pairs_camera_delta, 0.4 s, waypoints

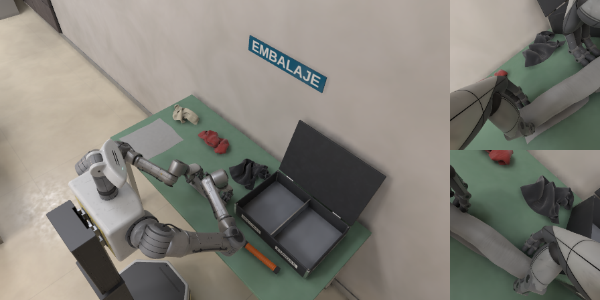R -33 277 1851, -32 82 48, 64 -19 74, 63, tips 12 11 134, 25 90 135, 7 91 135, -12 91 132. L -165 176 1945, 1 65 76, -71 54 -45, 33, tips 14 -23 135, 25 -72 136, 6 -73 137, -12 -65 132. Base. Camera 1603, 2 -67 -75

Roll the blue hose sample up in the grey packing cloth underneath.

R: position x=+2 y=+0 z=+2 rotation rx=+6.0 ry=+4.8 rz=-4.1 thumb thumb_x=+0 thumb_y=+0 thumb_z=+0 index index_x=+0 index_y=+0 index_z=+0 middle middle_x=+0 middle_y=+0 middle_z=+0 ring ring_x=+0 ring_y=+0 ring_z=+0 | L: position x=+4 y=-4 z=+0 rotation rx=-7.1 ry=-5.4 rz=+4.6 grip=-15 thumb thumb_x=+3 thumb_y=-27 thumb_z=-7 index index_x=-2 index_y=+14 index_z=-5 middle middle_x=-1 middle_y=+10 middle_z=-4 ring ring_x=+0 ring_y=+1 ring_z=+0 | base forward=+0 left=+0 turn_left=+0.0
